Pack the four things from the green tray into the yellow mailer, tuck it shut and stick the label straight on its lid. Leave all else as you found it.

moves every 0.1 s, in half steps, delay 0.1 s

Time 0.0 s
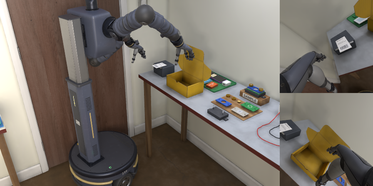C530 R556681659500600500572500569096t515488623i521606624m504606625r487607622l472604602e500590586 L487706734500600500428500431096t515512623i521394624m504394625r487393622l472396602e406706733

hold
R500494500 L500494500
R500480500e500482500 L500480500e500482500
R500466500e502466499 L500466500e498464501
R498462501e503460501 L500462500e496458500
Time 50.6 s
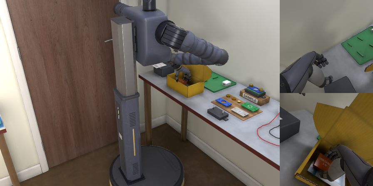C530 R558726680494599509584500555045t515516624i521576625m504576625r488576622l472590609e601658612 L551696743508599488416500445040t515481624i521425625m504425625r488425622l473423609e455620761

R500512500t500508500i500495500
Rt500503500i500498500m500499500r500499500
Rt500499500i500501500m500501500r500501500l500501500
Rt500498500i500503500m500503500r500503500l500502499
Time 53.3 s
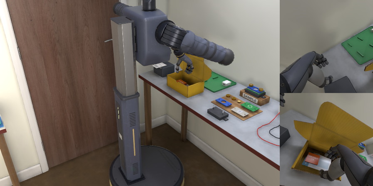C530 R558702666479598507593517534052t515514624i521581625m504582625r488583622l473584609e606654602 L551696743508599488416500445040t515481624i521425625m504425625r488425622l473423609e455620761

R558498412491530517500i500501500e516486383
R564504415490530515500e510478379
R572508420488528511500e501472384
R579510429489528509500e495468395
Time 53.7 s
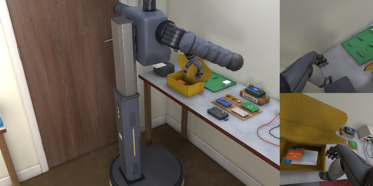C530 R570701646468594506594532510055t515512624i521582625m504582625r488583622l473584609e610651577 L551696743508599488416500445040t515481624i521425625m504425625r488425622l473423609e455620761

R584510438490528506500e491466408
R592510452489530504500
R600510466488530502500
R602508486486532499500
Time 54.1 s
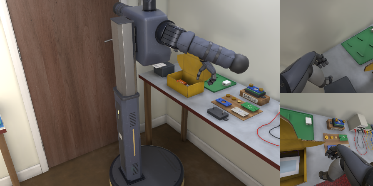C530 R589703633464593506592537487056t515512624i521582625m504582625r488583622l473584609e608644557 L551696743508599488416500445040t515481624i521425625m504425625r488425622l473423609e455620761

R601504507485532495500
R594504532486532492500e519498558
R587502552488532486500e523498581
R575504570488532484500e520504599
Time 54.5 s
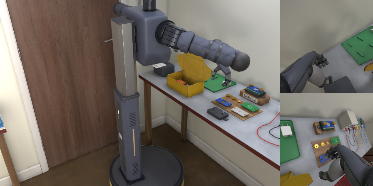C530 R611704633467594505586532461056t515512624i521582625m504582625r488583622l473585609e610643561 L551696743508599489416500445040t515481624i521425625m504425625r488425622l473423609e455620761

R563506582490532483500e512508615
R551510590491532480500e504508620
R542514594493530479500e499494627
R534522596494528478500e486496625
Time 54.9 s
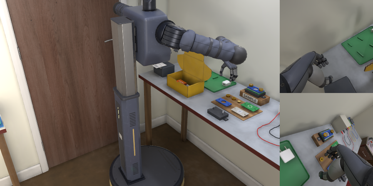C530 R626706651480598504577518439056t515512624i521582625m504582625r488583622l473585609e613644585 L551696743508599489416500445040t515481624i521425625m504425625r488425622l473423609e455620761

R527528593498528476500e472508620
R520536580500526475500
R515538567502522476500
R511536551503516480500
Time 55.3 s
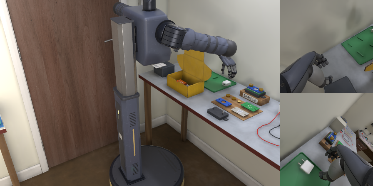C530 R633712670497600503564504423056t515512625i521582625m504582625r488583622l473585609e608645611 L551696744508599488416500445040t515481624i521425625m504425625r488425622l473423609e455620762

R508532534503512485500
R505520518504506491500
R500508504502502496500
hold
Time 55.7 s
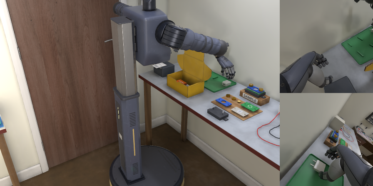C530 R635718679509600504557498418056t515512625i521582625m504582625r488583622l473585609e601648622 L551696743508599488416500445040t515481624i521425625m504425625r488425622l473423609e455620761

hold
R500514500
R500528500
R499536498
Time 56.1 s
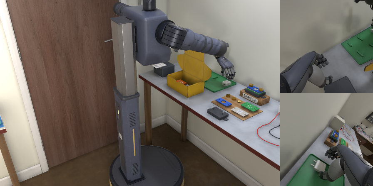C530 R635719679509599505557499418056t515512625i521582625m504582625r488583622l473585609e600649623 L551696743508599488416500445040t515481624i521425625m504425625r488425622l473423609e455620761

R499538498
R499534498502502499500
R500524500
R498520501500500500500
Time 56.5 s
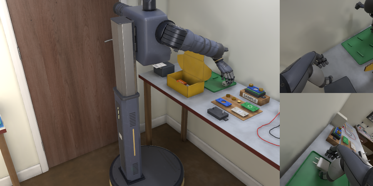C530 R635727679510599505556499417056t515512625i521582625m504582625r488583622l473585609e597653624 L551696743508599488416500445040t515481624i521425625m504425625r488425622l473423609e455620761

R500516500
hold
hold
Rt500504500i500496500m500496500r500496499l500495500
